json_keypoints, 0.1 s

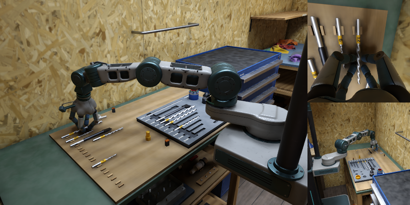R 726 371 34, 24 1 -97, 68 -72 16, 26, tips 0 -23 157, 23 0 157, 0 22 158, -21 0 157. Base. Camera -178 757 567, 67 -62 -42, -69 -73 -3
{"arm": {"points": [697.2, 369.6, 150.3, 709.9, 387.7, 30.1, 741.2, 354.6, 37.3], "thumb": [0.0, -22.6, 157.2], "index": [22.9, 0.0, 157.2], "middle": [0.0, 22.5, 157.8], "ring": [-21.5, 0.0, 157.2]}, "base": [0.0, 0.0, 0.000]}

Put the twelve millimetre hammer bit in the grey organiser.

{"arm": {"points": [697.7, 370.0, 148.4, 711.1, 387.5, 28.4, 741.3, 355.7, 35.3], "thumb": [0.0, -20.6, 157.2], "index": [20.9, 0.0, 157.2], "middle": [0.0, 19.4, 157.3], "ring": [-20.1, 0.0, 157.1]}, "base": [0.1, 0.0, 0.000]}
